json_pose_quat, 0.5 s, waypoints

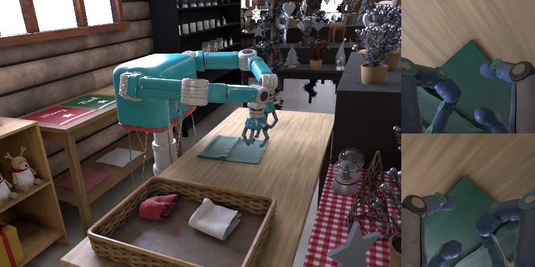R 503 -121 888, -7 0 -100, -100 5 7, 37, tips 0 -28 121, 19 0 91, 0 23 123, -19 0 91. L 497 99 888, -8 0 -100, 99 9 -8, 37, tips 0 27 121, 19 0 91, 0 -23 123, -19 0 91. Base. Camera 819 -1377 1445, -38 85 -36, 92 38 -7
{"right": {"position": [0.503, -0.121, 0.888], "rotation": [0.026, 0.687, -0.726, -0.023], "gripper": 0.037, "thumb": [0.000, -0.028, 0.121], "index": [0.019, 0.000, 0.091], "middle": [0.000, 0.023, 0.123], "ring": [-0.019, 0.000, 0.091]}, "left": {"position": [0.497, 0.099, 0.888], "rotation": [0.030, -0.673, -0.739, 0.027], "gripper": 0.037, "thumb": [0.000, 0.027, 0.121], "index": [0.019, 0.000, 0.091], "middle": [0.000, -0.023, 0.123], "ring": [-0.019, 0.000, 0.091]}, "base": [0.000, 0.000, 0.000]}

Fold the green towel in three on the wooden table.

{"right": {"position": [0.507, -0.122, 0.812], "rotation": [0.025, 0.715, -0.698, -0.024], "thumb": [0.000, -0.027, 0.121]}, "left": {"position": [0.500, 0.101, 0.811], "rotation": [0.027, -0.698, -0.715, 0.027], "middle": [0.000, -0.024, 0.123], "ring": [-0.020, 0.000, 0.091]}}
